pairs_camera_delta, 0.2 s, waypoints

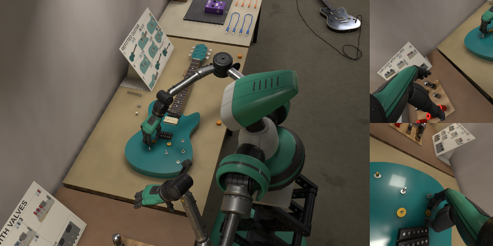R -147 81 1754, 2 66 75, -68 56 -47, 26, tips 15 26 124, 24 67 125, 6 68 125, -10 41 66, -21 39 60. L -99 284 1295, 3 68 74, 93 25 -26, 96, tips 15 12 123, 21 -106 124, 4 -106 125, -13 -107 122, -28 -104 102. Base. Camera 1400, -3 -68 -74

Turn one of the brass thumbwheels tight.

R: position x=+1 y=+3 z=+3 rotation rx=-1.1 ry=-15.8 rz=-19.4 grip=+1 thumb thumb_x=+0 thumb_y=+0 thumb_z=+0 index index_x=+1 index_y=+1 index_z=+0 middle middle_x=+0 middle_y=+1 middle_z=+0 ring ring_x=+0 ring_y=+0 ring_z=+0 little little_x=+0 little_y=+0 little_z=+0 | L: position x=+0 y=+0 z=+0 | base forward=+0 left=+0 turn_left=+0.0
